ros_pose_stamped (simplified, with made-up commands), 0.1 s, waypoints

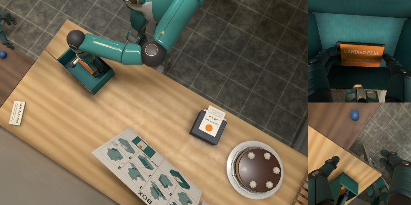R 569 -335 150, 3 -3 -100, -73 -68 0, 99, tips 0 -59 146, 12 58 147, -12 58 147. L 467 -25 30, 5 -2 -100, -14 -99 1, 114, tips 0 66 145, 12 -65 147, -12 -66 146. Base. Camera 636 465 1105, -17 -13 -98, -57 82 -1
right_pose: {position: {x: 0.5692, y: -0.3351, z: 0.1496}, orientation: {x: 0.917, y: -0.397, z: 0.021, w: 0.009}}
right_gripper: {position: 0.0994}
right_thumb: {thumb_x: 0.0000, thumb_y: -0.0588, thumb_z: 0.1457}
right_index: {index_x: 0.0115, index_y: 0.0578, index_z: 0.1469}
right_middle: {middle_x: -0.0115, middle_y: 0.0576, middle_z: 0.1470}
left_pose: {position: {x: 0.4671, y: -0.0251, z: 0.0301}, orientation: {x: 0.997, y: -0.071, z: 0.026, w: 0.007}}
left_gripper: {position: 0.1144}
left_thumb: {thumb_x: 0.0000, thumb_y: 0.0664, thumb_z: 0.1454}
left_index: {index_x: 0.0115, index_y: -0.0647, index_z: 0.1467}
left_middle: {middle_x: -0.0115, middle_y: -0.0657, middle_z: 0.1463}
base: {forward: 0.0000, left: 0.0000, turn_left: 0.000}

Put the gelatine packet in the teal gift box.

right_pose: {position: {x: 0.5689, y: -0.3344, z: 0.1495}, orientation: {x: 0.919, y: -0.393, z: 0.021, w: 0.010}}
right_gripper: {position: 0.1000}
right_thumb: {thumb_x: 0.0000, thumb_y: -0.0593, thumb_z: 0.1456}
right_index: {index_x: 0.0115, index_y: 0.0582, index_z: 0.1469}
right_middle: {middle_x: -0.0115, middle_y: 0.0580, middle_z: 0.1469}
left_pose: {position: {x: 0.4666, y: -0.0124, z: 0.1022}, orientation: {x: 0.997, y: -0.067, z: 0.027, w: 0.008}}
left_gripper: {position: 0.1147}
left_thumb: {thumb_x: 0.0000, thumb_y: 0.0669, thumb_z: 0.1456}
left_index: {index_x: 0.0115, index_y: -0.0647, index_z: 0.1466}
left_middle: {middle_x: -0.0115, middle_y: -0.0654, middle_z: 0.1463}
base: {forward: 0.0004, left: -0.0002, turn_left: 0.000}
